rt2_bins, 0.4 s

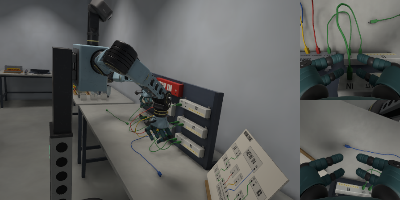R 288 -401 173, 2 1 -100, -30 95 0, 24, tips 19 -20 109, 19 20 109, -19 20 109, -19 -20 109. L 498 197 172, 5 0 -100, 0 100 0, 25, tips 19 21 109, 19 -21 109, -19 -20 109, -19 21 109. Base. Camera -184 -1214 589, 44 87 -22, 90 -43 9

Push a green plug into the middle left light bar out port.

0 128 128 128 128 128 128 200 128 128 128 128 128 128 128 128 128 128 128 128 92 155 142 127 130 76 199 128 128 128 128 128 128 128 128 128 128 128 128 128 128 128
